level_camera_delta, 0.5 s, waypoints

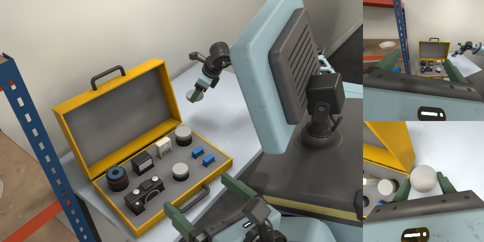R -14 811 1113, -46 87 17, 34 0 94, 67. L -9 472 365, -60 9 80, 80 17 58, 110. Base. Camera 961, -6 65 76, 100 8 0

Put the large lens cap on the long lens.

R449502390500473500490 L500500500 B500500500
